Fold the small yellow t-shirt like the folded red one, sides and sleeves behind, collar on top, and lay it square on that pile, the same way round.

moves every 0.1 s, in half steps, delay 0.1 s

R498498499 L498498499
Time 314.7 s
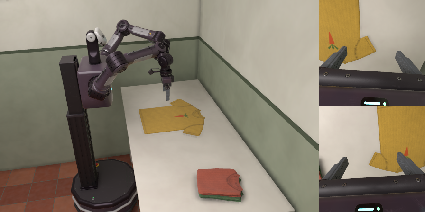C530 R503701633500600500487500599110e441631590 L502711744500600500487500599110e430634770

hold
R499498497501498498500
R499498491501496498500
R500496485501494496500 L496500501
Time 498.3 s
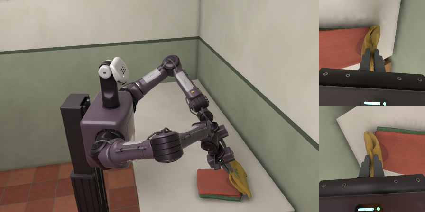C530 R574733503551585510414550508006e499646438 L575734539549586484587450499007e510645612

R490504499501500498500 L489504501501500498500
R494502500
hold
hold
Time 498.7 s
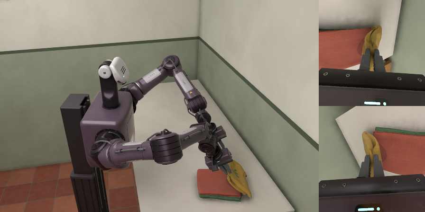C530 R572734503552585511414551508006e499646437 L574735539550585484586449499007e510645613

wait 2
R496500501 L496500501
R494500500501500498500 L494502500499500497500
R490504499499500497500 L489504501
R487506500499500496500 L485506501499500496500
R482508503499500496500 L483508501
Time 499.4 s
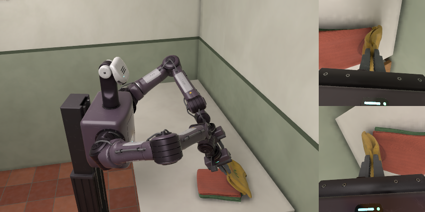C530 R571735503553584510415552508006e499646437 L573735539551585484586448499007e510646613

R479510502499500496500 L481510500500498494500
R475514500500500494500e501502498 L477514501500498494500
R473518500501502492500 L472518502500500494500
R472518502501502492500 L472518502501500492500e503504497
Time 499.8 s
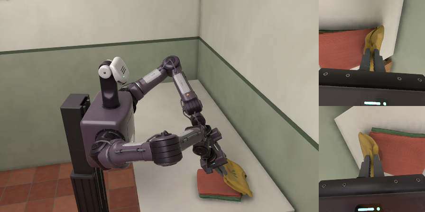C530 R567738503556583510417555508006e499647436 L569738539554583484584445500007e510647614

R472520502500500494500 L472520502501500492500e504504495
R475518500500500494500 L473518500500500494500e505506497
R473520500500500494500 L472520502500500494500e507510498
R472520502500500494500 L472522502499500491500
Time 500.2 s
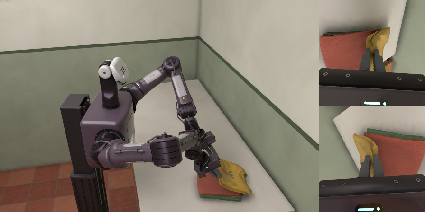C530 R562742503560579510420559508006e499648435 L563742540558580484581441500007e510647614

R474520502499500491500 L474520502499500491500e510524501
R474520502499500491500 L474520502500498494500e513534506
R474522502501502492500 L474522502500498494500e512530502
R474524502500502494500 L475522500499500491500
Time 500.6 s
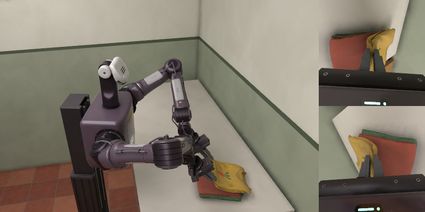C530 R556747504564576510424564508006e500650436 L558747540563576484577437501007e512652614

R474522502500500494500 L475522500501500492500
R475520500501500492500e511526499 L474520502501500492500
R475522500499500491500e511538493 L473522500500500494500
R475522500498500493500e511536497 L475522500498498493500
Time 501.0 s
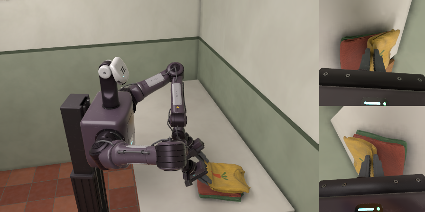C530 R551752504569572509427568509006e503655437 L553752541567572484573432501007e515656613

R474520502500500494500e511524506 L477520501500500494500e511532497
R476518503 L479516502500500494500e509538505
R480514502499500496500 L480516502500500494500e506530502
R485512501499502496500 L483512501499500496500e508522496
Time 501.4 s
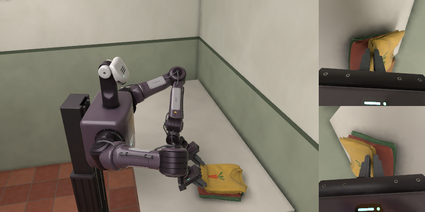C530 R546757504572569509430571509006e505660437 L548757541570569484570429501007e517662612

R487510500 L485510500
R490506499501500498500 L490506499501500498500
R492504499 L494502500
hold
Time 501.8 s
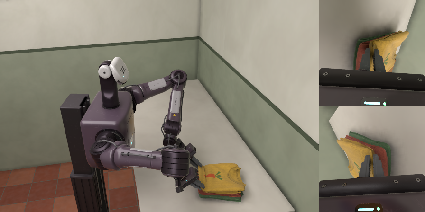C530 R544759504573568509432573509006e506663439 L545760541572568484569427502007e518666611

hold
hold
hold
R498500499 L496502499
R496504499 L494504498
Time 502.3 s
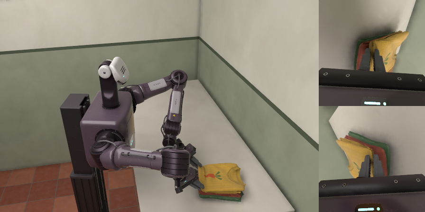C530 R543760504573567509432573509006e506663439 L545760541572568484569427501007e518666611

R494506498 L494506498
R494506498 L495506496
R495506496 L495506496
R497506497 L494506498
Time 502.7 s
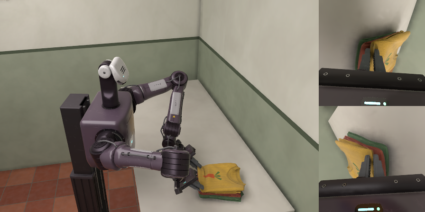C530 R543761504574567509432573509007e507664439 L545761540572567484568427501007e519667610

R496504499 L496504499
hold
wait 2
R500500500499500502508 L499500497499500502508
R503498499500500500517 L501496498499500502517
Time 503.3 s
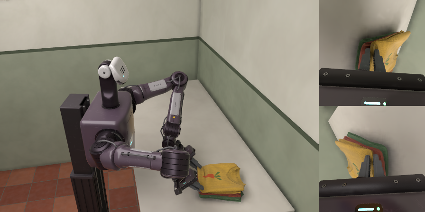C530 R543761504574567509432573509007e507664439 L545761540572567484568427502007e519668609

R503494499 L501494498
R503494499499500502526 L501494498500500500526
R502494501 L501494498
R496498501499500502517 L501492498500500500524
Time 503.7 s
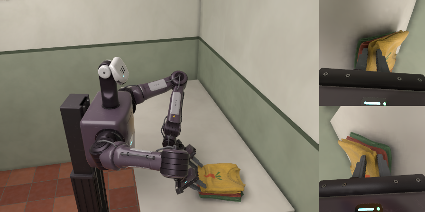C530 R545759503574567509433574509031e506663438 L545760540572567484568427502025e519667610

R493500502 L498492499
R491500501499500502509 L496492501500500500508
R491492501 L492492499
R487492502 L487492500
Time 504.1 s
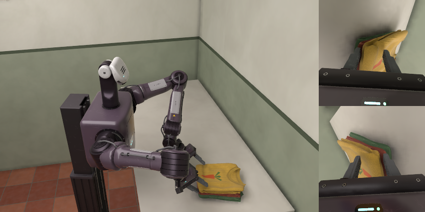C530 R544759503573567508432573509050e506663438 L545759540572567484568427502050e518667610

R482494503 L483494501
R480494502e503500505 L479494500
R479494502e504500508 L475494500
R476492503e504502508 L475492500
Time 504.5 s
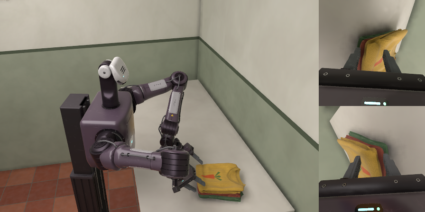C530 R540758504573567509432573508050e506663438 L542758540572567484568427502050e519667610

R476488503 L475488500
R479484502 L479484500
R485486501 L485488500
R491492501501500503500 L492492499499500502500
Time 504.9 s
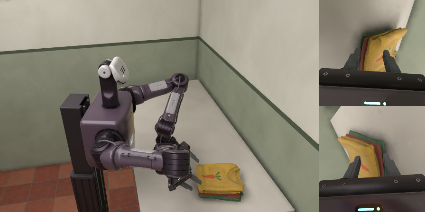C530 R536755504573567509432573509050e507664440 L537755541572567484568427502050e520669607

R494492500501500504500 L496492501501500504500
R494488500500500506503 L494486500502500507503
R494482500499500510500 L492482499501500511500e491480516
R492480499500500513505 L491480501500500513505e486476523
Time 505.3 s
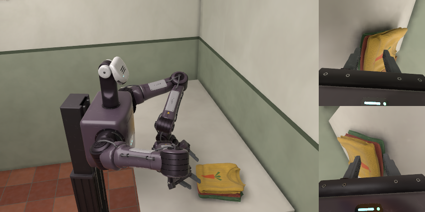C530 R535753504570570509429570509050e506662438 L536753541569571484572430501050e519667608

R492478499502500513500 L493478502500500513500e485480527
R494476500500498513506 L495476503500502513506e482480530
R496474499500498513500 L495476503502502513500e482480530
R497474497501500515500 L497474503501502515500
